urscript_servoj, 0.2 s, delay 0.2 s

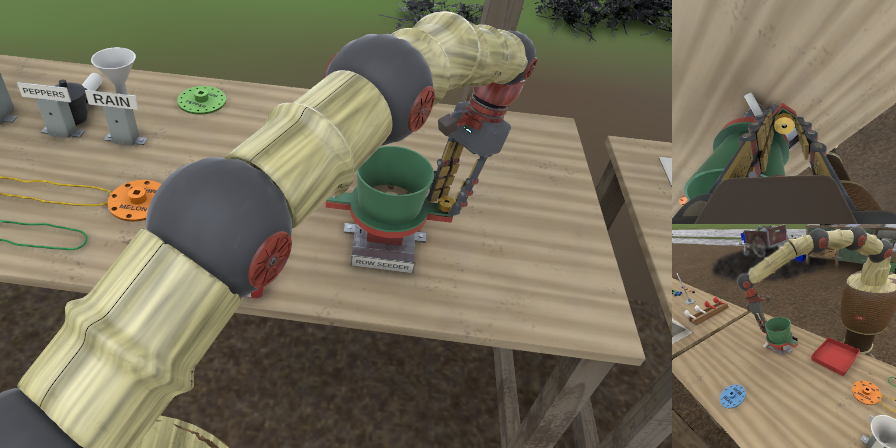R joints 36 64 9 39 4 77 19, 675 -436 114, -12 17 -98, -83 -56 0, 36. Torso joints 287. Camera -123 -202 829, 71 -3 -71, 1 -100 5
servoj([0.6221, 1.1254, 0.1631, 0.6893, 0.0743, 1.3524, 0.3271])
rq_move(186)
set_torso([0.287])

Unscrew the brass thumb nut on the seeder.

servoj([0.6656, 0.9824, 0.2515, 0.8466, 0.2068, 1.1539, 1.0489])
